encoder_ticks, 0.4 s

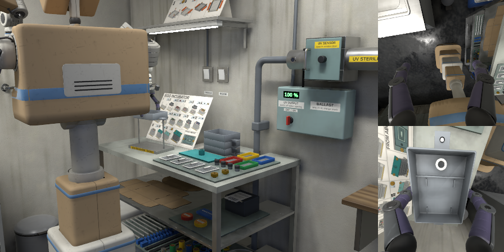R joints 112 6 127 78 53 36 81, 410 -496 193, -14 -3 -99, -23 97 0, 103, tips 0 -62 146, 0 57 146. L joints 142 1 -129 82 -61 55 -103, 431 124 398, 1 0 -100, -1 -100 0, 126, tips 0 75 146, 0 -74 147. Torso joints 636. Base. Camera -1223 432 458, 80 -58 -18, -59 -81 -1
3323,2114,3498,2934,2655,2463,2964,103,0,-62,146,0,57,146,3663,2060,583,2983,1358,2672,879,126,0,75,146,0,-74,147,636,0,0,2048

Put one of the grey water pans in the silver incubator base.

3312,2118,3502,2928,2651,2458,2965,88,0,-27,146,0,4,138,3663,2060,583,2983,1358,2672,879,126,0,75,146,0,-74,147,636,0,0,2048
